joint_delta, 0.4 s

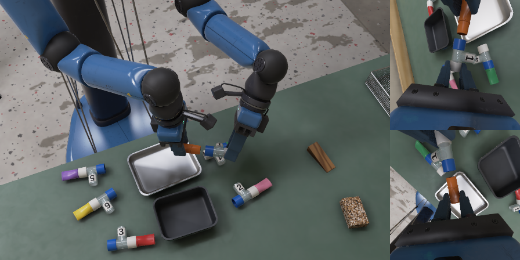R joints -23 22 92 4 -106 154, 540 -7 98, 9 12 -99, 77 -64 0, 24. L joints 0 20 84 35 -87 49, 617 88 92, 27 -57 -78, -62 52 -59, 25. Torso joints 735. Camera 961 -237 935, -45 29 -85, 53 85 1

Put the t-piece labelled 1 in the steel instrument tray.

R498506491500505502476 L500501498500501498475
